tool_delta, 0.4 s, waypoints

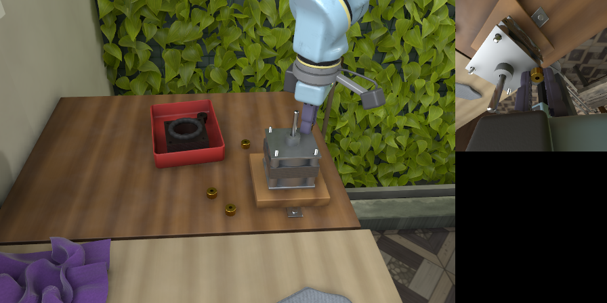R 132 356 507, 0 100 0, 45 0 89, 16. Camera 463, 0 63 77, 100 -1 0

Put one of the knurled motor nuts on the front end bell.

R507503501500499610484
